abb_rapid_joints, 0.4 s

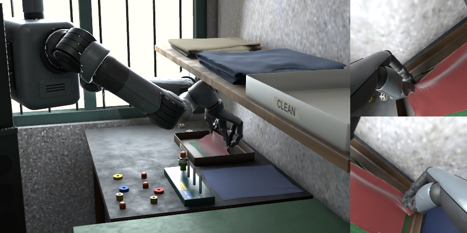R joints 42 36 -56 85 19 -72 76, 667 -158 59, 0 -1 -100, 95 -33 0, 0, tips 13 43 123, 23 44 122, 6 54 126, -13 48 121. L joints 52 10 -43 52 28 -53 26, 731 11 56, -1 0 -100, -95 32 1, 0, tips 15 -38 123, 24 -50 125, 6 -49 125, -13 -47 121. Torso joints 633. Base. Camera -483 -1568 633, 53 81 -26, 84 -55 -1
T_ROB_R: MoveAbsJ [42.0,36.4,-56.0,85.0,19.2,-71.9,76.1], vmax, fine, tool0;
T_ROB_R: g_MoveTo 0.0;
T_ROB_R: Set_thumb [13.5,43.2,123.0];
T_ROB_R: Set_index [23.2,43.7,122.5];
T_ROB_R: Set_middle [5.6,54.1,125.9];
T_ROB_R: Set_ring [-12.6,47.9,120.8];
T_ROB_L: MoveAbsJ [52.3,9.7,-43.2,52.3,27.6,-52.7,25.7], vmax, fine, tool0;
T_ROB_L: g_MoveTo 0.0;
T_ROB_L: Set_thumb [15.4,-38.4,123.1];
T_ROB_L: Set_index [23.7,-49.6,124.7];
T_ROB_L: Set_middle [5.6,-48.9,124.9];
T_ROB_L: Set_ring [-12.6,-47.4,120.9];
Set_torso [633.1];
Set_base [0.0,0.0,0.0];

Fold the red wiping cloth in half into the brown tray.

T_ROB_R: MoveAbsJ [41.9,36.4,-55.9,84.9,19.2,-71.3,76.2], vmax, fine, tool0;
T_ROB_R: g_MoveTo 0.2;
T_ROB_R: Set_thumb [18.5,48.7,117.5];
T_ROB_R: Set_index [24.2,53.3,123.0];
T_ROB_R: Set_middle [5.6,57.6,122.9];
T_ROB_R: Set_ring [-14.2,61.5,121.8];
T_ROB_L: MoveAbsJ [52.6,9.4,-43.3,51.4,27.7,-52.2,25.6], vmax, fine, tool0;
T_ROB_L: g_MoveTo 0.4;
T_ROB_L: Set_thumb [18.4,-46.4,117.6];
T_ROB_L: Set_index [23.7,-51.7,122.2];
T_ROB_L: Set_middle [5.6,-55.4,122.9];
T_ROB_L: Set_ring [-14.1,-61.0,121.9];
Set_base [-0.1,0.0,0.0];
